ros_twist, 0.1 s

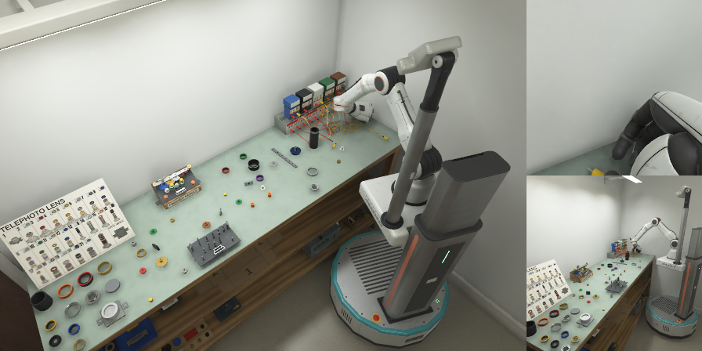R 743 -71 846, 56 -17 -81, -29 -96 0, 6, tips 24 47 155, 25 87 157, 9 61 105, -14 58 93, -30 55 85. Base. Camera -786 791 2110, 69 -11 -72, -23 -97 -7

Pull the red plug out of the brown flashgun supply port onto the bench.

twist: {linear: {x: -0.001, y: 0.004, z: 0.104}, angular: {x: 0.03, y: 0.04, z: 0.04}}
gripper: {position: 0.006}
thumb: {thumb_x: 0.000, thumb_y: 0.000, thumb_z: 0.000}
index: {index_x: 0.000, index_y: 0.000, index_z: 0.000}
middle: {middle_x: 0.000, middle_y: 0.000, middle_z: 0.000}
ring: {ring_x: 0.000, ring_y: 0.000, ring_z: 0.000}
little: {little_x: 0.000, little_y: 0.000, little_z: 0.000}
cmd_vel: {linear: {x: 0.000, y: 0.000}, angular: {z: 0.00}}
